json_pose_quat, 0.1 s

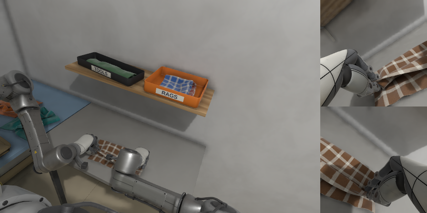R 551 -135 32, 11 0 -99, 99 1 11, 0, tips 17 41 134, 28 51 135, 7 51 136, -11 52 132. L 531 89 34, 41 0 -91, -91 -11 -41, 0, tips 17 -43 135, 27 -52 135, 7 -53 136, -12 -51 132. Base. Camera 62 -352 752, 78 25 -57, 38 -91 13
{"right": {"position": [0.551, -0.135, 0.032], "rotation": [0.037, 0.704, 0.708, 0.038], "gripper": 0.000, "thumb": [0.017, 0.041, 0.134], "index": [0.028, 0.051, 0.135], "middle": [0.007, 0.051, 0.136], "ring": [-0.011, 0.052, 0.132]}, "left": {"position": [0.531, 0.089, 0.034], "rotation": [0.141, -0.727, 0.654, -0.154], "gripper": 0.000, "thumb": [0.017, -0.043, 0.135], "index": [0.027, -0.052, 0.135], "middle": [0.007, -0.053, 0.136], "ring": [-0.012, -0.051, 0.132]}, "base": [0.000, 0.000, 0.000]}

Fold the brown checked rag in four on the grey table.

{"right": {"position": [0.545, -0.136, 0.027], "rotation": [0.029, 0.704, 0.709, 0.027], "thumb": [0.019, 0.062, 0.126], "index": [0.022, 0.040, 0.130], "middle": [0.006, 0.045, 0.132]}, "left": {"position": [0.525, 0.089, 0.034], "thumb": [0.020, -0.068, 0.125], "index": [0.021, -0.040, 0.129], "middle": [0.006, -0.044, 0.132]}}
